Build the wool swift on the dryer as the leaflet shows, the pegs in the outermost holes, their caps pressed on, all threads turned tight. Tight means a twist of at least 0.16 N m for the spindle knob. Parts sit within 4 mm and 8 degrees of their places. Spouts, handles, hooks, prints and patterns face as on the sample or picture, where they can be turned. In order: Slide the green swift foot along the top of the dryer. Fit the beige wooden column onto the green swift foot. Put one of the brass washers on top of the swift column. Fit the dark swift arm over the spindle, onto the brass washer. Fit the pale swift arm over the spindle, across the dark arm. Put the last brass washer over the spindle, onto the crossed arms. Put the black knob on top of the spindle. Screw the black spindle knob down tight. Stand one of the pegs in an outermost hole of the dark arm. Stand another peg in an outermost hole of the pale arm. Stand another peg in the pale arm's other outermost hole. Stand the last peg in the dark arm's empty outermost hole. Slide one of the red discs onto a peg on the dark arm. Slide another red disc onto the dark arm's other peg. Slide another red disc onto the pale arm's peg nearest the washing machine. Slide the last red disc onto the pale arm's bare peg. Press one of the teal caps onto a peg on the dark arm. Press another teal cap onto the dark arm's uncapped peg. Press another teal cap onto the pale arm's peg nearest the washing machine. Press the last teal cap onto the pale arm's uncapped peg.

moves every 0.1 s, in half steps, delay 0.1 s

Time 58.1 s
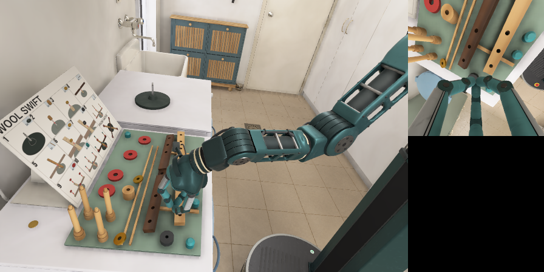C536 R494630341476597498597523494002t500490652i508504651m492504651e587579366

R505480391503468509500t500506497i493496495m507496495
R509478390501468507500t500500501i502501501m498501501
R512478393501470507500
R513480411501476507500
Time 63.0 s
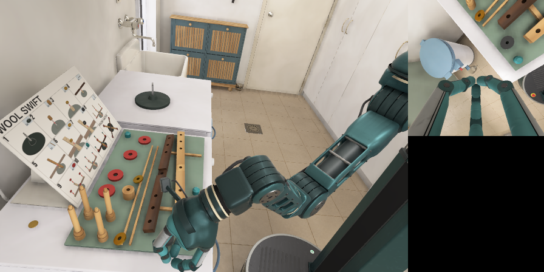C536 R497623306470595492591531527004t500490653i509505652m491505652e574613344

B500500498
B500500488
B500500471
R498500504 B500500452
B500500439
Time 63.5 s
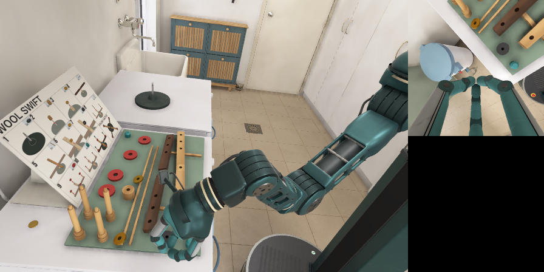C536 R494623314470595494593531522005t500490653i509505652m491505652e573613347

B500500432
R500500503 B500500432
B500500437
B500500448
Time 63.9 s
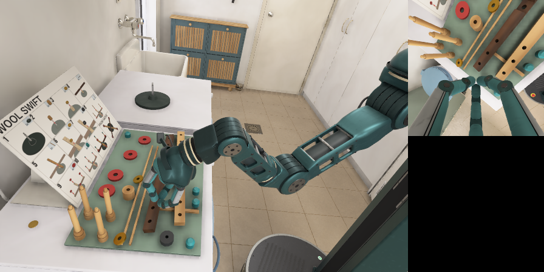C536 R484623346469595499595531504005t500490653i509505652m491505652e569613362

B500500464
R500500497 B500500482
R500500494 B503500491
B511500488
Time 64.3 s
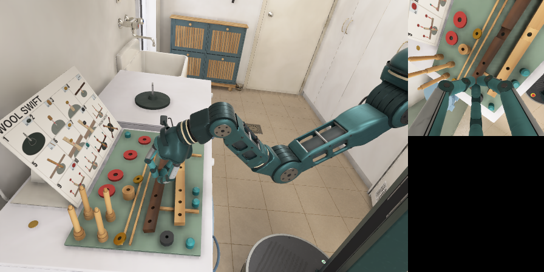C536 R482623361469595502595531495005t500490653i509505652m491505652e568613372

B520500475
R496504507 B530499462
B538498450
R497502508 B546498441
